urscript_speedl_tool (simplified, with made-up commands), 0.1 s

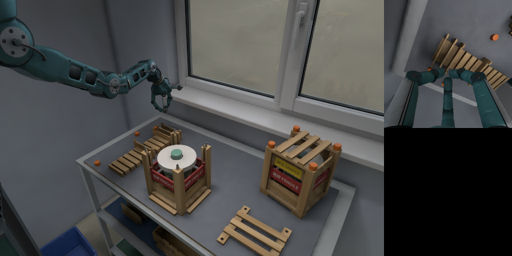R -161 585 1109, 0 100 0, -63 0 -78, 10, tips 0 -17 150, 10 6 149, -10 6 149. Base. Camera 775, -2 53 85, 100 4 0

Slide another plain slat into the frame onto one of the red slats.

speedl(in_tool([0.001, 0.000, 0.100, 0.00, 0.00, 0.00]), a=5)
rq_move(225)
set_thumb([0.000, 0.015, 0.000])
set_index([0.000, 0.000, 0.000])
set_middle([0.000, 0.000, 0.000])
set_base([0.000, 0.000, 0.00])
